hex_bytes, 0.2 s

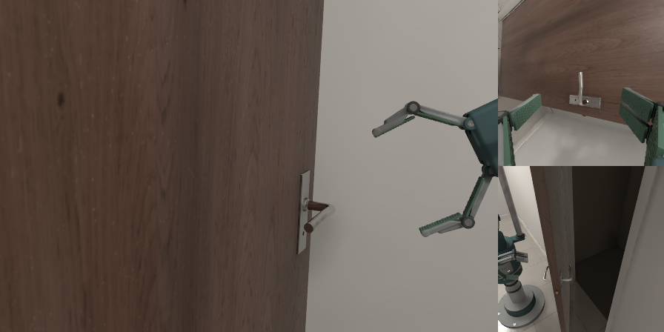R 246 211 886, -87 49 11, -46 -86 21, 164. Camera 1300, 1 21 98, 100 -3 0

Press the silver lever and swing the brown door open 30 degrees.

done
